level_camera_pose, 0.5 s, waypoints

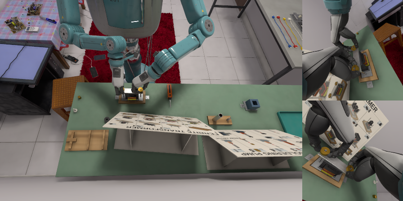R -113 658 370, 0 100 1, -6 1 -100, 17, tips 15 31 124, 24 63 125, 6 62 124. L -17 657 371, 1 100 0, 92 -1 39, 17, tips 16 -30 124, 24 -63 125, 6 -62 125. Base. Camera 1558, 5 90 42, 100 -6 0
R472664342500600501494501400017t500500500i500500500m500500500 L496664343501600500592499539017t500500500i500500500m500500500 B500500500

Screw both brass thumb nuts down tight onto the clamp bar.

R472664342500600500455500411002t502516495i499494498m500495498 L495664343500600500600500501002t499486496i499506499m500506498
